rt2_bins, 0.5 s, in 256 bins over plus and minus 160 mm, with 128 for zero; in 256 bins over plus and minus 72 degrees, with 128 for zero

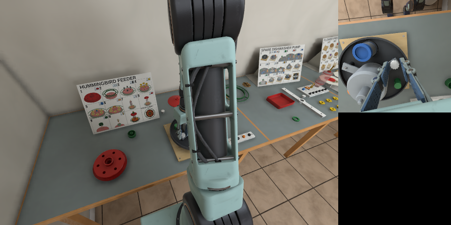R 405 -100 116, 0 1 -100, -18 98 1, 33. Base. Camera -3 110 727, 67 -22 -71, -31 -95 0

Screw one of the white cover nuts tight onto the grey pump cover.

0 127 128 128 128 128 232 193 128 128 128
